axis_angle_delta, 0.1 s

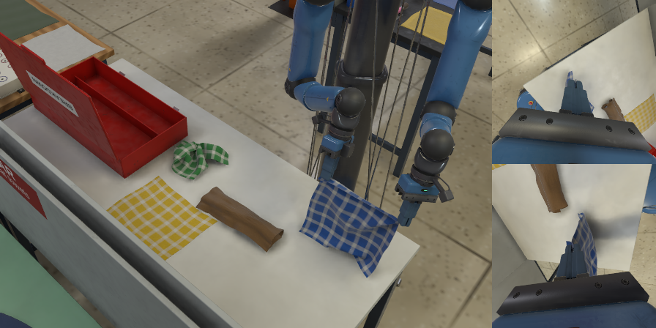R 378 -169 233, 31 -18 -93, -69 63 -35, 3. L 541 15 242, 31 -19 -93, 12 -96 24, 2. Base. Camera 1374 -416 1305, -69 1 -72, -1 100 3

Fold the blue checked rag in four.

right position: 1.7 -1.5 2.0; rotation: -0.64 -0.77 0.00 2.5; gripper: 0.6
left position: 1.9 -1.5 2.0; rotation: -0.63 -0.75 0.19 2.6; gripper: 0.0
base: 0.0 0.0 0.0
